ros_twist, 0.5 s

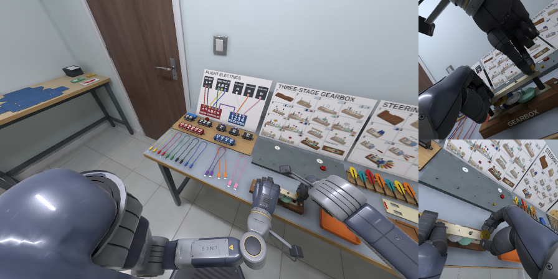R 437 -168 81, 0 0 -100, 95 -30 0, 17, tips 14 30 125, 25 61 126, 7 62 125, -10 43 56, -22 42 50. L 435 -66 72, 77 -2 -63, -63 1 -77, 0, tips 21 -44 80, 18 -47 124, 6 -43 74, -10 -40 66, -22 -38 60. Base. Camera 105 34 573, 64 31 -70, 43 -90 0

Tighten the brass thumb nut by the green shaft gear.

right_twist: {linear: {x: 0.001, y: -0.001, z: -0.001}, angular: {x: -0.01, y: 0.02, z: 0.99}}
right_gripper: {position: 0.022}
right_thumb: {thumb_x: -0.004, thumb_y: -0.033, thumb_z: 0.008}
right_index: {index_x: 0.004, index_y: 0.021, index_z: 0.003}
right_middle: {middle_x: 0.001, middle_y: 0.017, middle_z: 0.003}
right_ring: {ring_x: 0.000, ring_y: 0.000, ring_z: 0.000}
right_little: {little_x: 0.000, little_y: 0.000, little_z: 0.000}
left_twist: {linear: {x: 0.000, y: 0.000, z: 0.000}, angular: {x: 0.00, y: 0.00, z: 0.00}}
left_gripper: {position: 0.000}
left_thumb: {thumb_x: 0.000, thumb_y: 0.000, thumb_z: 0.000}
left_index: {index_x: 0.000, index_y: 0.000, index_z: 0.000}
left_middle: {middle_x: 0.000, middle_y: 0.000, middle_z: 0.000}
left_ring: {ring_x: 0.000, ring_y: 0.000, ring_z: 0.000}
left_little: {little_x: 0.000, little_y: 0.000, little_z: 0.000}
cmd_vel: {linear: {x: 0.000, y: 0.000}, angular: {z: 0.000}}
